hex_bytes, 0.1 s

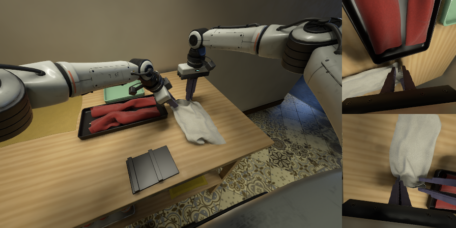R 88 405 509, -5 100 -2, -93 -5 -35, 3. L 14 406 470, 41 83 38, -35 -24 91, 22. Base. Head -20 46. Camera 436, 0 72 70, 100 0 0

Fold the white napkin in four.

7FC7FC814800800800FF281883D80A7C682A82FC95800800800800800
